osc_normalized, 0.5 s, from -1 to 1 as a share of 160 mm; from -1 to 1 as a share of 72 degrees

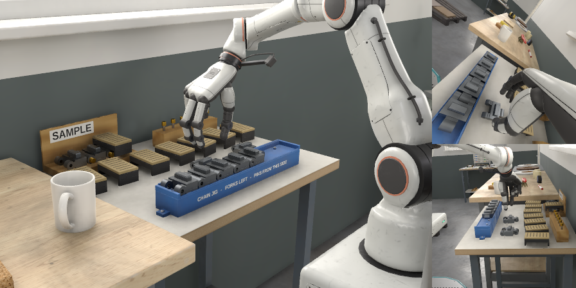R 631 -60 101, 1 -1 -100, 13 99 -1, 69, tips 21 22 177, 34 111 178, 9 112 178, -14 57 94, -30 55 85. Base. Camera -289 966 538, 63 -71 -32, -75 -67 2

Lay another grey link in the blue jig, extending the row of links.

[0.079, 0.034, -0.161, -0.003, -0.003, 0.149, 0.00, 0.000, 0.000, 0.000, 0.000, 0.000, 0.000, 0.000, 0.000, 0.000, 0.000, 0.000, 0.000, 0.000, 0.000, 0.000, 0.000, 0.000, 0.000]
